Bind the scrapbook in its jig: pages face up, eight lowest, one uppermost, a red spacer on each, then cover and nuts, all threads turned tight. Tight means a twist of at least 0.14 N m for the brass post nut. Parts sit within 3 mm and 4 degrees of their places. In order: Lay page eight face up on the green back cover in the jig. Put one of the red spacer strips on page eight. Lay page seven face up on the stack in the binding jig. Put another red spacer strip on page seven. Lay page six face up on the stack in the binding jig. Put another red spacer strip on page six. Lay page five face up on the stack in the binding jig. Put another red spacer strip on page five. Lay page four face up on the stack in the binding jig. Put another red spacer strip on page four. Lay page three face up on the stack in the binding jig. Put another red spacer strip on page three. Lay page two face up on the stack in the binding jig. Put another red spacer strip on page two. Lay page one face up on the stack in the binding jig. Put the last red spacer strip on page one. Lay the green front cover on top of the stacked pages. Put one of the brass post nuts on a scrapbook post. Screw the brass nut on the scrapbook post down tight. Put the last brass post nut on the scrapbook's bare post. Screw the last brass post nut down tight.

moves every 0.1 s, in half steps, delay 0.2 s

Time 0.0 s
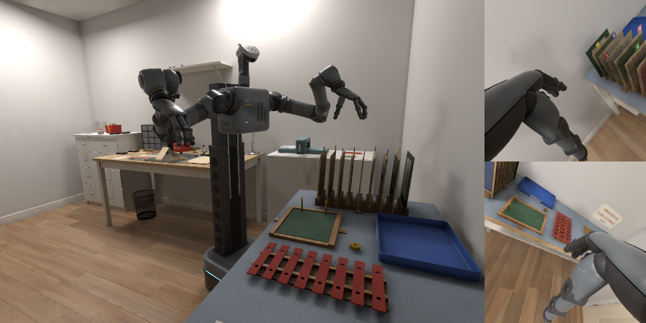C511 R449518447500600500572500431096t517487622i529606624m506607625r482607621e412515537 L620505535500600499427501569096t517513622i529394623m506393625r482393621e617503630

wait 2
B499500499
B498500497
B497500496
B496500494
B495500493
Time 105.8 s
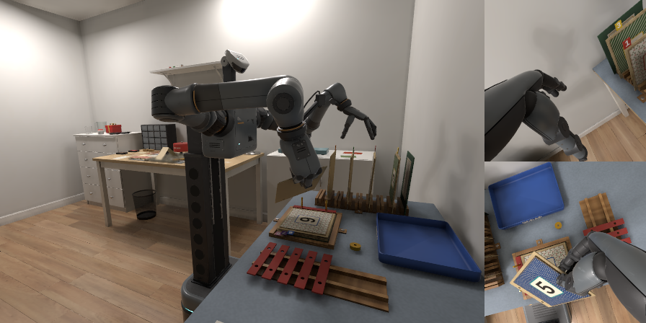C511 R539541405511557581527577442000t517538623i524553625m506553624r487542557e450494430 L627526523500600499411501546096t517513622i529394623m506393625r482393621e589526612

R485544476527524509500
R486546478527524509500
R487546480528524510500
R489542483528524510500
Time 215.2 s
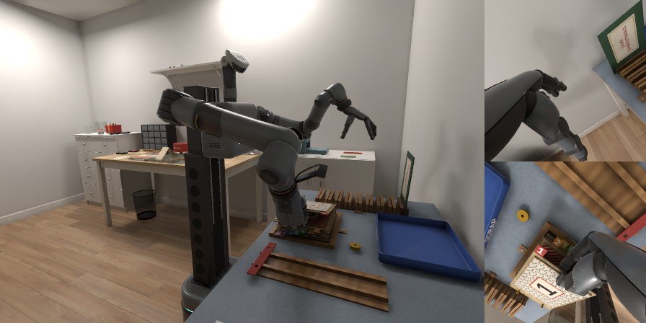C511 R540564409545533583487594470002t517536624i524554625m506554625r486543557e453492430 L627526523500600499411501546096t517513622i529394623m506393625r482393621e589526612

R503502510468500517500
R502506508468500517500t500495500i501507500m500506500r500500501
R502504504467498515500t500496500i501506499m500505500r500499503
R498502496469498514500t500491500i501511499m500510500r500498506
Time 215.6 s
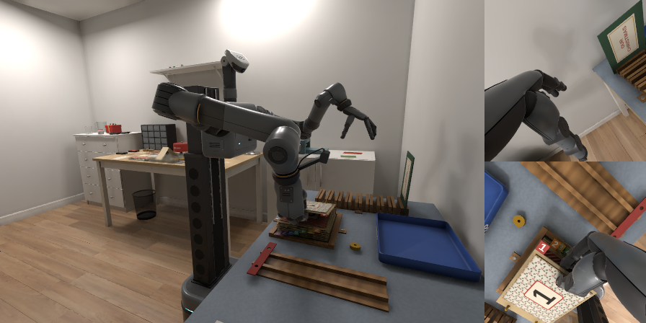C511 R540565410540554574478584451004t517536623i524555625m506555624r486543557e451489431 L627526523500600499411501546096t517513622i529394623m506393625r482393621e589526612

R494502488471500513500t500492500i501509500m500509500r500498506
R489500479471500513500t500495500r500499505
R488496472472498512500i500502500r500499504
R485490472473494509500
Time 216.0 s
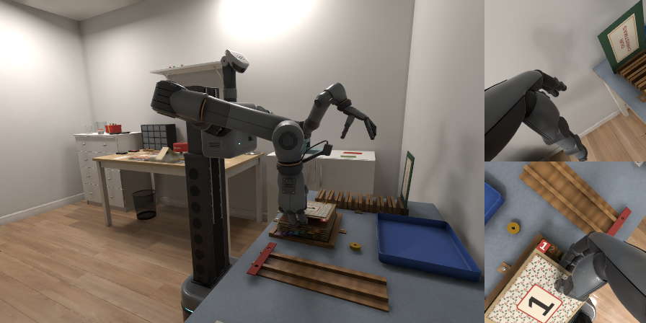C511 R539566408532575558469566432024t517527623i525567625m506567624r487541563e450488431 L627526523500600499411501546096t517513622i529394623m506393625r482393621e589526612

R483488475477488507500r500500502
R480486479481478503500
R478486480486470498500
R479488481487466496500
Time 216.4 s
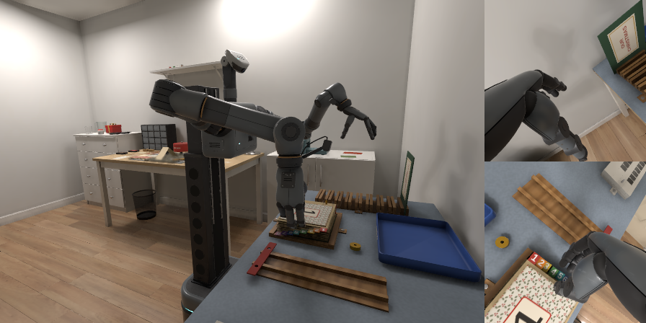C511 R536564401523586545470550419026t517526623i525568624m506568624r487540566e448486432 L627526523500600499411501546096t517513622i529394623m506393625r482393621e589526612

R480490483487466496500
R481496485487466496500
R481502485487466496500
R481506485488466495500
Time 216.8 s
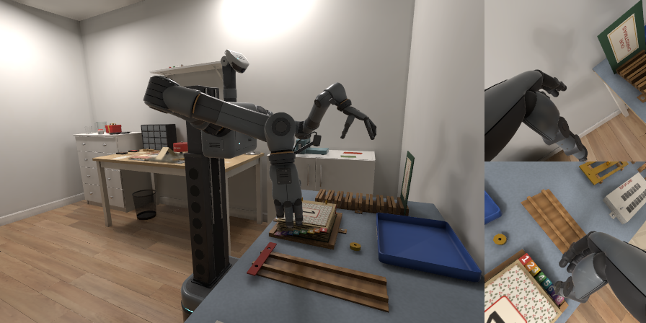C511 R531562397515590540493541409026t517526623i525568624m506568624r487540567e443483435 L627526523500600499411501546096t517513622i529394623m506393625r482393621e589526612

R481508485488466495500
R481510485487466496500
R481508485487466497500
R482508487487466497500
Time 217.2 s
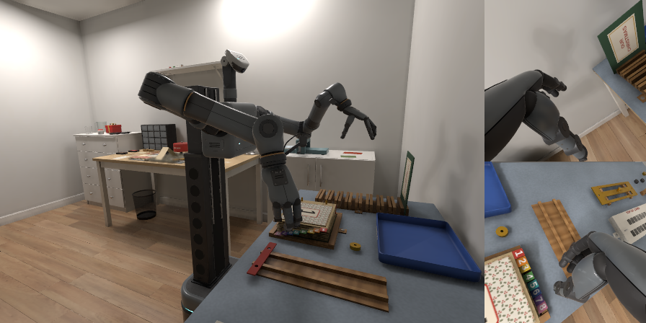C511 R527563394509593535515534407026t517526623i525568624m506568624r487540567e440481437 L627526523500600499411501546096t517513622i529394623m506393625r482393621e589526612

R481508485487466496500
R481508485487466496500
R481508485487466496500
R481508485487466496500
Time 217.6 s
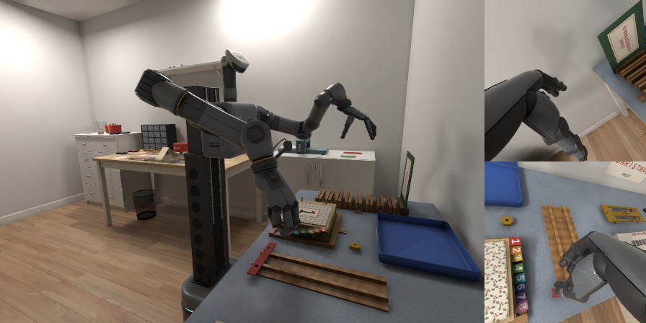C511 R522566390502597526543523412026t517526623i525568624m506568624r487540567e437478440 L627526523500600499411501546096t517513622i529394623m506393625r482393621e589526612

R479510486487466496500
R479510486488466495500
R482508487488466495500
R481508485487466496500
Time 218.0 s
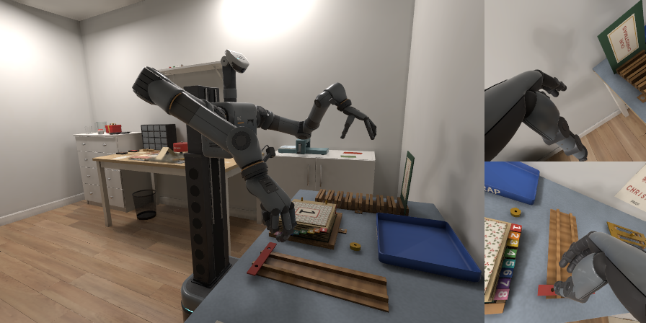C511 R518568387499599516564513424026t517526623i525568624m506568624r487540567e435477442 L627526523500600499411501546096t517513622i529394623m506393625r482393621e589526612

R479510486487466496500
R480508488487468497500
R483508489487470497500
R488506490492476497500
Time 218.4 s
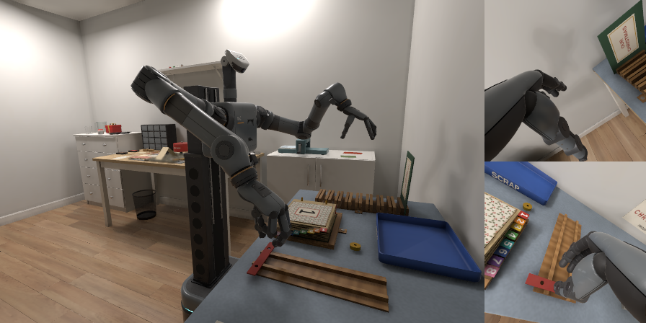C511 R514570384499600506581504442026t517526623i525568624m506568624r487540567e434476443 L627526523500600499411501546096t517513622i529394623m506393625r482393621e589526612

R493504495495484498500
hold
R497500499
hold
